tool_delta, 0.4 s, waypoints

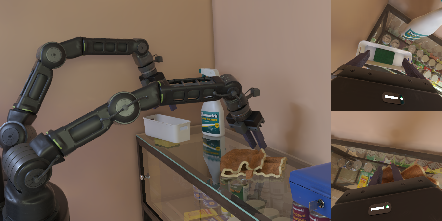R 281 449 1622, 39 83 40, 71 0 -70, 30. L -30 361 1971, 32 93 18, 60 -5 -80, 110. Camera 490, -1 19 98, 100 6 0

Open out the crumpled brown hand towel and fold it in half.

R488501515499501500500 L500500500
